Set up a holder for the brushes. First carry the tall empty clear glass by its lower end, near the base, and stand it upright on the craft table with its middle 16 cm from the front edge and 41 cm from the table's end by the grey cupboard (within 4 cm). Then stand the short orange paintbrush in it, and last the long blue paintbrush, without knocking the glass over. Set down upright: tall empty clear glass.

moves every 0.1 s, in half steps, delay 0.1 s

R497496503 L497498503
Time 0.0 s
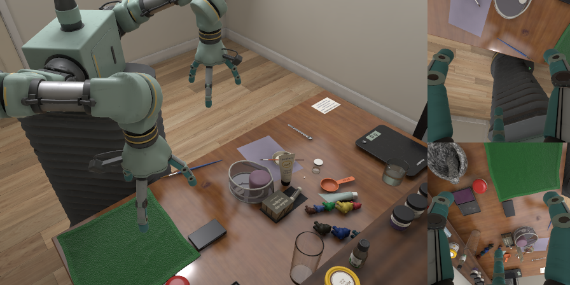C541 R465637370500600500513500599142t500418647i571541647m429541647e394574372 L493640474500600500487500401142t500582647i571459647m429459647e484587544

R497492503 L497492503
R497478503e507482501 L497478503e499482496
R499460501e507464501 L497460503e499466496
R499444501e507450501 L497446503e501452496
R497446503e507450499 L497448503e501452496
R497460503e506462497 L499462501e503464497
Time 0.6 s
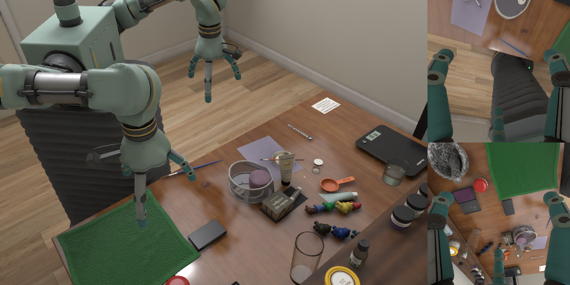C541 R465630370500600500513500599142t500418647i571541647m429541647e394566372 L493633474500600500487500401142t500582647i571459647m429459647e484579544

hold
L499494501
hold
hold
hold
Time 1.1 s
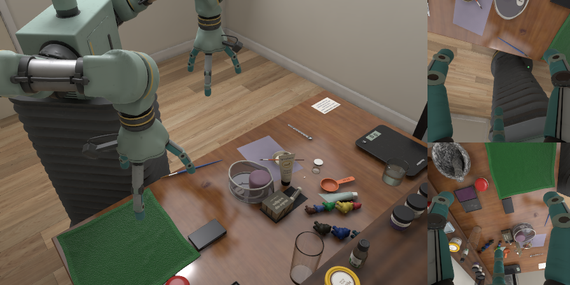C541 R465627370500600500513500599142t500418647i571541647m429541647e394564372 L493630474500600500487500401142t500582647i571459647m429459647e484577544

hold
hold
hold
hold
hold
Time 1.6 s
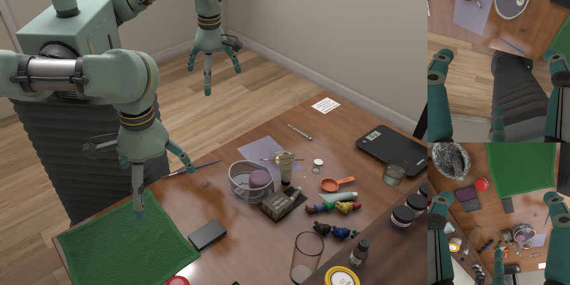C541 R465627370500600500513500599142t500418647i571541647m429541647e394564372 L493630474500600500487500401142t500582647i571459647m429459647e484577544

hold
hold
hold
hold
R506498503503498494500t500502500i498499500m502499500
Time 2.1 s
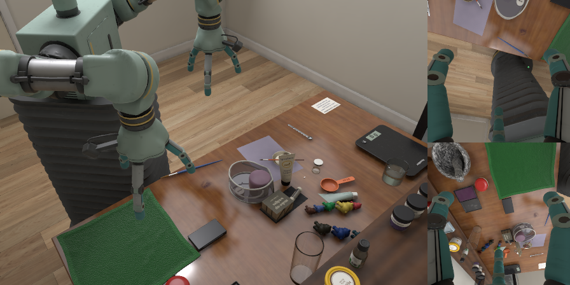C541 R465627370500600500513500599142t500418647i571541647m429541647e394564372 L493630474500600500487500401142t500582647i571459647m429459647e484577544

R516498504507496484500t500511500i491495500m509495500
R533498507514494472500t500512500i490494500m510494500
R545496511520492460500t500510500i491495500m509495500
R561492512525488446500t500507499i491495499m509495499
R571488514529488436500t500506500i491495500m509495500
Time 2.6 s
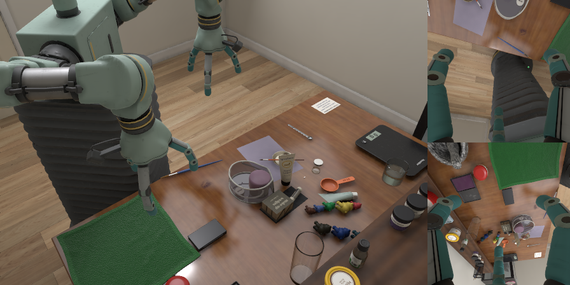C541 R471627371516598509508490599122t500431647i560534647m440534647e390573367 L493630474500600500487500401142t500582647i571459647m429459647e484577544

R576478511531490429500t500505500i491495500m509495500
R578468510532494428500t500506500i490494500m510494500
R575456504531498426500t500507500i491495500m509495500
R572448498531502426500t500508500i496498500m504498500
R565438491531506426500t500508500i497498500m503498500
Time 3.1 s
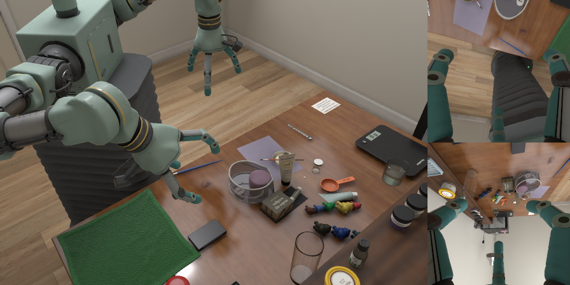C541 R490621373561573531491467594094t500441647i546527647m454527647e385597359 L493630474500600500487500401142t500582647i571459647m429459647e484577544

R559432483531512426500t500499500i496498500m504498500
R551428474532516428500t500509500i482489497m518489497
R544426464534522429500t500503500i500499500m500499500
R535426453534526432500t500504500i504502500m496502500
R528428443535530433500
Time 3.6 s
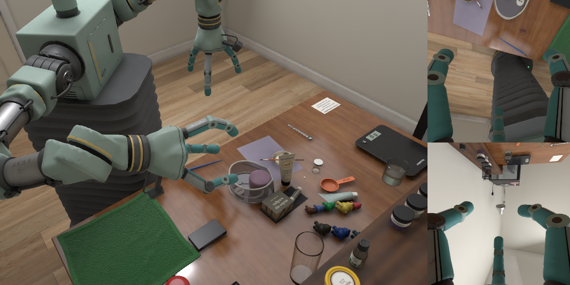C541 R503605368591523535479454586075t500449647i537521646m463521646e382612358 L493630474500600500487500401142t500582647i571459647m429459647e484577544

R518436431535534439500
R511446421538538445500
R502460415542542449500
R498472411545544452500
R495488408549546456500
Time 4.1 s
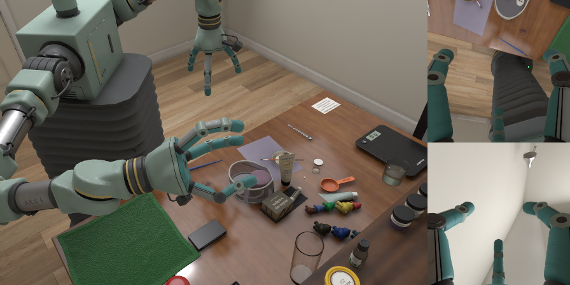C541 R507592348596472504479439576086t500449647i544525646m456525646e384627359 L493630474500600500487500401142t500582647i571459647m429459647e484577544

R495506405549546462500
R494528407554548469500
R494548412556548474500
R497568421559546483500e564586544
R501584434561544490500e565574545
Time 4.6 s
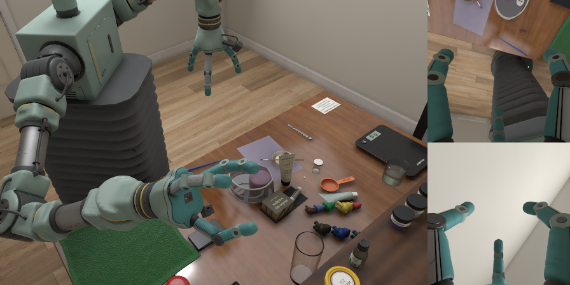C541 R507597329583458463484419556086t500449647i544525646m456525646e396651367 L493630474500600500487500401142t500582647i571459647m429459647e484577544

R507602450559540497500e565562545
R513614467559536503500 L497498503
R520620489558530510500
R524620507557526514500
R530620527554520520500
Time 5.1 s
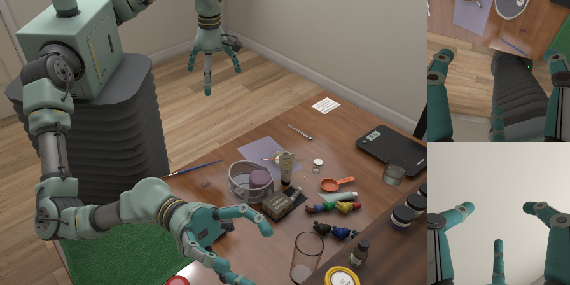C541 R509621319568483429495402519086t500449647i544525646m456525646e410664377 L493630474500600500487500401142t500582647i571459647m429459647e484577544

R531618542551514522500e567536552
R534610556548508525500e564528549
R536604566545504525500e562524551
R539594580541500527500e564520555
R539588589540496528500
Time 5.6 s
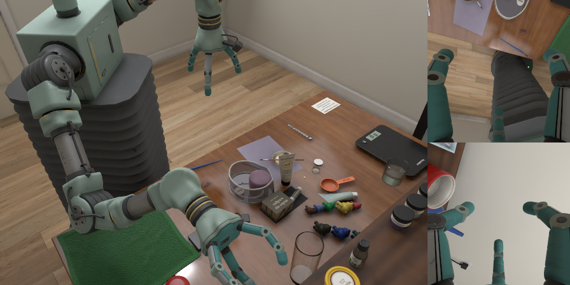C541 R518650331561525425514403479086t500449647i544525646m456525646e423671388 L493630474500600500487500401142t500582647i571459647m429459647e484577544

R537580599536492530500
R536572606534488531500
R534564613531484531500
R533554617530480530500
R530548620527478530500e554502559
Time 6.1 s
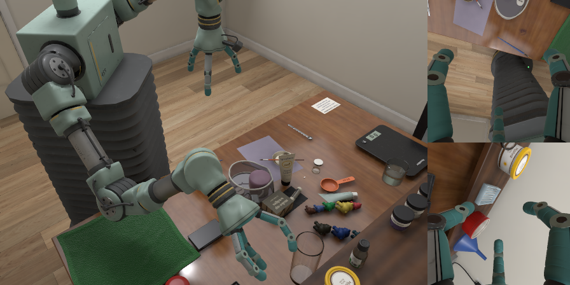C541 R525665351558553438535415460086t500449647i544525646m456525646e436674402 L493630474500600500487500401142t500582647i571459647m429459647e484577544

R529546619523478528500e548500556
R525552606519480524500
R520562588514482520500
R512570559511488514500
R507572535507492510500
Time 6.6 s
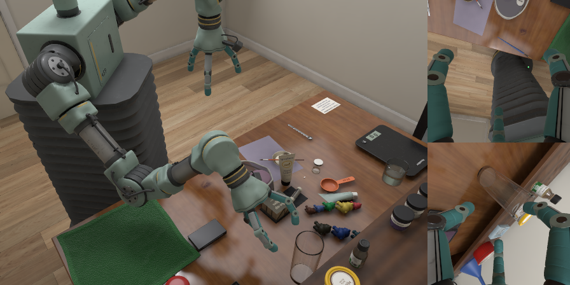C541 R531680375554573457557431455086t500449647i544525646m456525646e442676412 L493630474500600500487500401142t500582647i571459647m429459647e484577544

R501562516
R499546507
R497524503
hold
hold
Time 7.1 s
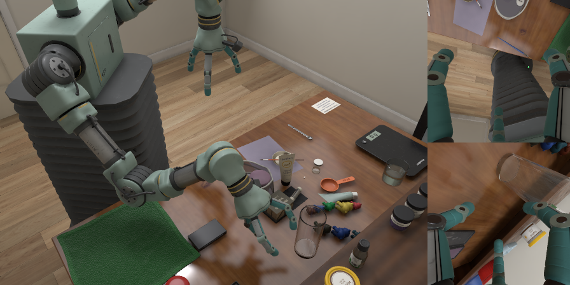C541 R532690377553574459559433455086t500449647i544525646m456525646e439678413 L493630474500600500487500401142t500582647i571459647m429459647e484577544

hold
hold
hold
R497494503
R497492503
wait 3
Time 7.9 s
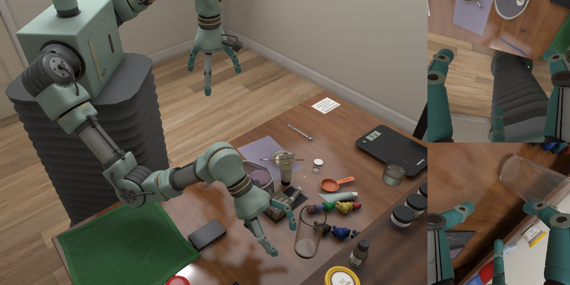C541 R532689377553574459559433455086t500449647i544525646m456525646e439678413 L493630474500600500487500401142t500582647i571459647m429459647e484577544

R497494506500494500500
R499492510500488500500
R499492516500476500500
R500492520500466500500
R503494525500454500500
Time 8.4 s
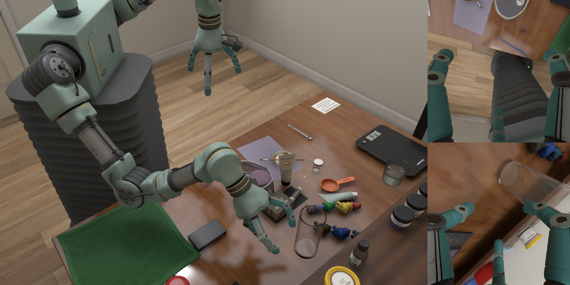C541 R532689379557574466564433462086t500449647i544525646m456525646e437679411 L493630474500600500487500401142t500582647i571459647m429459647e484577544

R504498530500448500500
R511506528500448500500
R519512524501454499500
R531520517501464499500
R541524510501476499500
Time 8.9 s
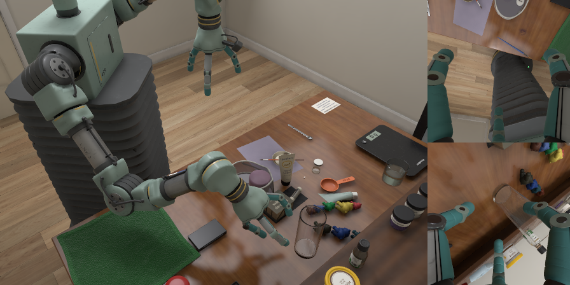C541 R537692385566574489573433488086t500449647i544525646m456525646e434677404 L493630474500600500487500401142t500582647i571459647m429459647e484577544

R551530503500486500500
R555532498
R555530495
R549524496
R538518496
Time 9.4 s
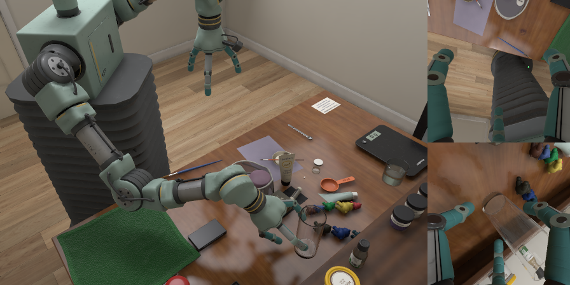C541 R547698385566575492574433491086t500449647i544525646m456525646e442671406 L493630474500600500487500401142t500582647i571459647m429459647e484577544

R527512498
R517506500
R510502501
hold
hold
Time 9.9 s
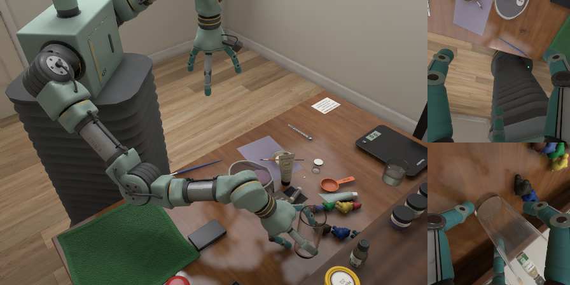C541 R552701384566574492574433491086t500449647i544525646m456525646e445669407 L493630474500600500487500401142t500582647i571459647m429459647e484577544

R500496503
hold
hold
R497498503t500504500i496498500m504498500
R497500503t500505500
R496504501i495498500m505498500
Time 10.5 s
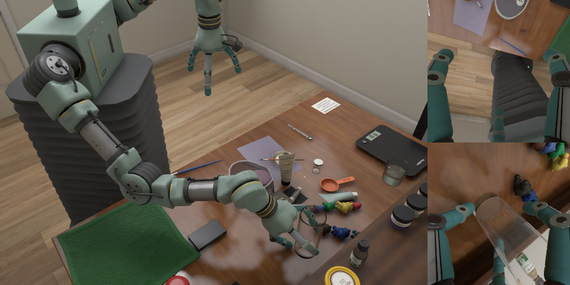C541 R552701384566574492574433491079t500453647i541524646m459524646e446669407 L493630474500600500487500401142t500582647i571459647m429459647e484577544

R497504503t500505500i496498500m504498500
R497504503499502499500t500505500i496498500m504498500
R497502503t500505500i496497500m504497500
Rt500505500i496497500m504497500
Rt500500499i496497500m504497500
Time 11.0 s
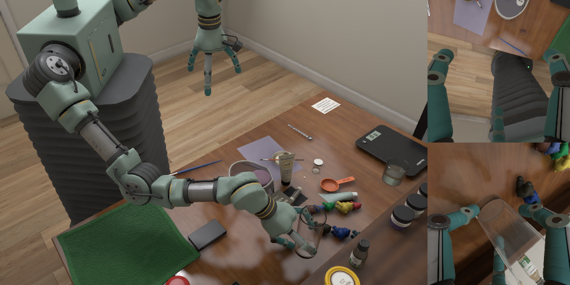C541 R552703384567574491573433490068t500458647i536521647m463521647e445669407 L493630474500600500487500401142t500582647i571459647m429459647e484577544

R499496501t500499500i496498500m500501500
Rt500504499i496498499m504498499
Rt500511499i490495498m510494498
Rt500516497i484491496m517490496
Rt500515496i483490495m518490495
hold
R497490503
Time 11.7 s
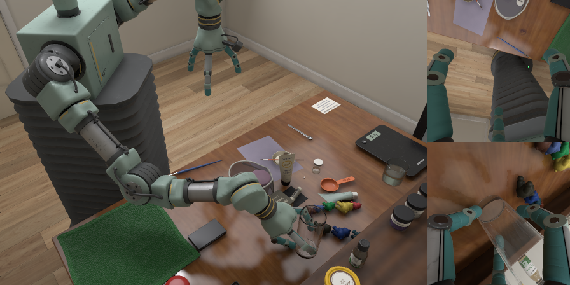C541 R552703384567574491573433490063t500462646i534520646m465520646e445669407 L493630474500600500487500401142t500582647i571459647m429459647e484577544

R497484503500500500500t500511497i483490495
R497474503500500503500i482491495m518490495
R499458501500500506500
R499440501501500510500
R497434503503500511500
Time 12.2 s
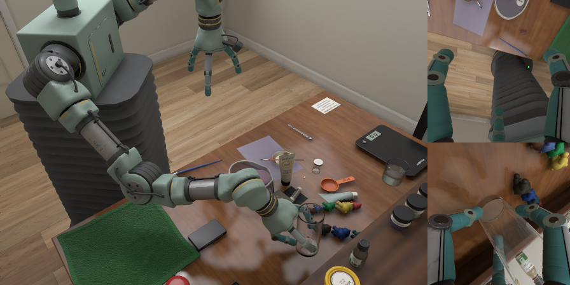C541 R552696384563577491576436490061t500464645i534518646m465519646e447667407 L493630474500600500487500401142t500582647i571459647m429459647e484577544

R497442503501500510500i482494495m518492495
R496456504500500508500
hold
R497484503
Rt500509498m519493494
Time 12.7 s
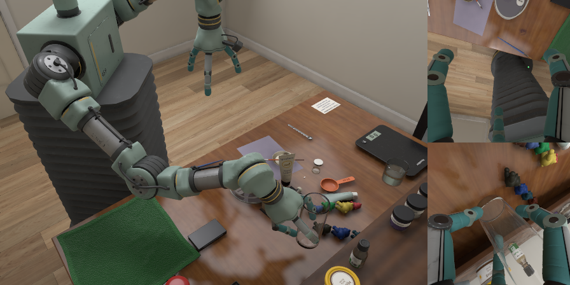C541 R552690384559580492579440490061t500464645i534518646m465519646e451662407 L493630474500600500487500401142t500582647i571459647m429459647e484577544

hold
Ri481495494
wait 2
R497496503
R496496504
Rm520494494
hold
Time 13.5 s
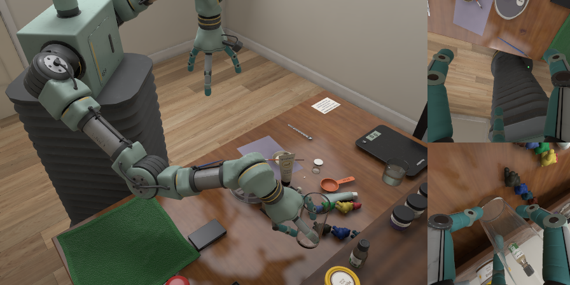C541 R552690384560580492579440490061t500464645i534519646m465519646e451662407 L493630474500600500487500401142t500582647i571459647m429459647e484577544

hold
R486494503501496499500
R472494503503492500500t500508499i480496495m519494495
R448492502503484500500
R428492505504478501500
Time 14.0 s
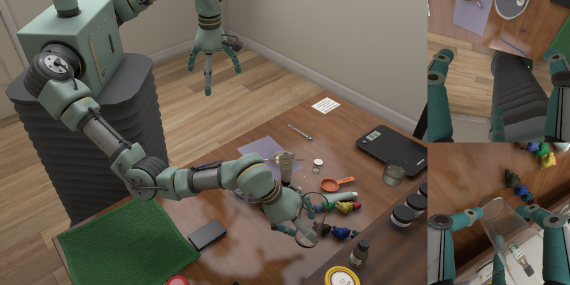C541 R549690384560580494580440491061t500464646i534519646m465520646e448664405 L493630474500600500487500401142t500582647i571459647m429459647e484577544

R405492508503470503500
R390494512503464503500
R381494518501460501500
R380494525503458500500
R380494533501458501500
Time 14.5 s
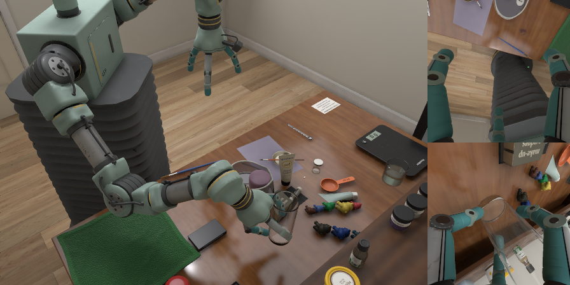C541 R529690387558581510580441509061t500465646i534520646m465520647e430673396 L493630474500600500487500401142t500582647i571459647m429459647e484577544

R384496540501456501500
R387498549501456501500e414514465
R391498556501456501500t500506498i480496494m520494494e421512472
R396500566500456500500
R400500573500456500500
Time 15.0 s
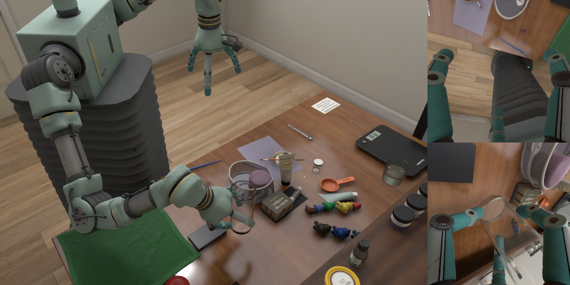C541 R504690396552581528574441533061t500465646i534520646m465520646e411676388 L493630474500600500487500401142t500582647i571459647m429459647e484577544

R407502580500456500500
R411502584501456501500e449504492
R420504587501458501500t500505499
R430508585501462501500m520495494
R444516577500468500500
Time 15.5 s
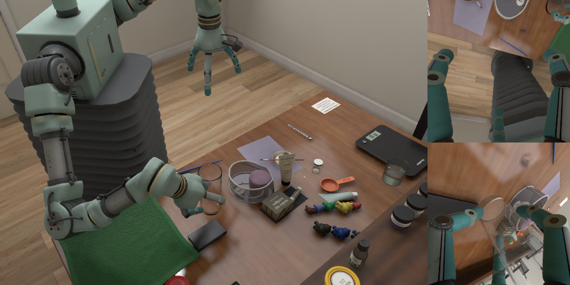C541 R484691415540581543558441556061t500464646i534520646m465520646e399677386 L493630474500600500487500401142t500582647i571459647m429459647e484577544

R456526561500474500500
R471532541e486528528
R482536524501490501500
R492532511
R496526504
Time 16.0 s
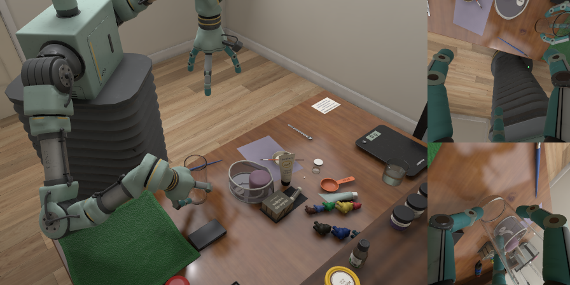C541 R477699424534581548551441563061t500464646i534520646m465520646e395682390 L493630474500600500487500401142t500582647i571459647m429459647e484577544

R499516501
R499508501
hold
hold
hold
